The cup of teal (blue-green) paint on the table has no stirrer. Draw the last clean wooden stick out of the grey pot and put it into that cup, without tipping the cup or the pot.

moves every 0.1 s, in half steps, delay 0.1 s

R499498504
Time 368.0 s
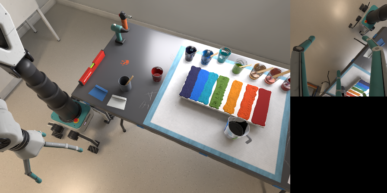C563 R406678282500600500537500593175t500404700i583548700m417548700e319621261

B500499501
B501496505
B501492511
B502487516
B503483521
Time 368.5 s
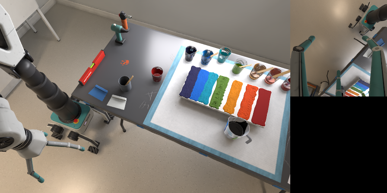C563 R409678282500600500534500594175t500404700i583548700m417548700e321621259

R497498497 B503480527
B504476532
B505472536
B506469541
B506466546
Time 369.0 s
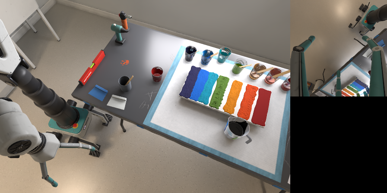C563 R420678279500600500523500597175t500404700i583548700m417548700e334621248

B507462550
B508459555
B509456559
B510453562
B511450566
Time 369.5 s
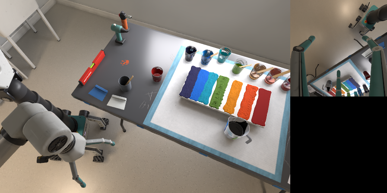C563 R441678280500600500503500600175t500404700i583548700m417548700e362621232

B511448569
B511446572
B512444575
B513443577
B513441579
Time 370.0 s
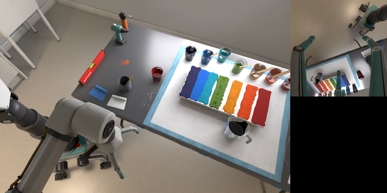C563 R468678287500600500475500597175t500404700i583548700m417548700e405621219

B513439581
B514438582
B514438583
B514437584
B514437585
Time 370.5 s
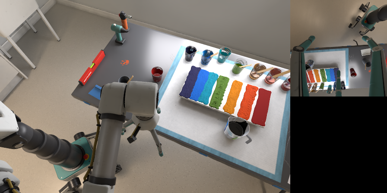C563 R496678304500600500446500584175t500404700i583548700m417548700e456621219

B514437585
B514437584
B514437584
B514438583
B514439581
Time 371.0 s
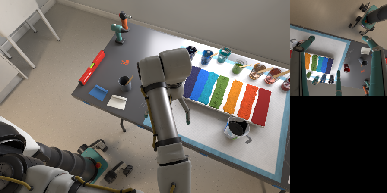C563 R516678329500600500422500562175t500404700i583548700m417548700e506621237

B514440580
B513441578
B512443576
B512445574
B511447570
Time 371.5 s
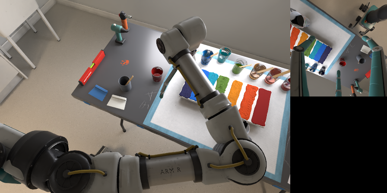C563 R528678357500600500407500536175t500404700i583548700m417548700e546621267

B510450567
B510452564
B510455560
B509458556
B507461553
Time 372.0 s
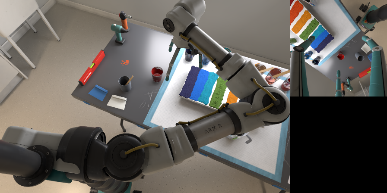C563 R531678383500600500401500512175t500404700i583548700m417548700e571621300

B506464548
B506467543
B506471539
B505474534
B504478529
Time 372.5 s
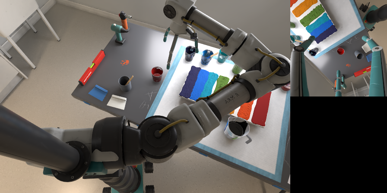C563 R529678400500600500400500495175t500404700i583548700m417548700e583621327

B503482524
B502486519
B501490513
B501494508
hold
